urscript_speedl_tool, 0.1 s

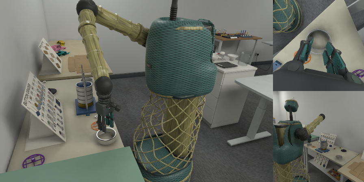R -138 607 794, 0 100 0, -59 0 -81, 42. Base. Camera 698, 2 45 89, 100 -4 0

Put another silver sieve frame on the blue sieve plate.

speedl(in_tool([0.000, 0.001, 0.049, 0.00, 0.00, 0.00]), a=5)
rq_move(69)
set_base([0.000, 0.000, 0.00])
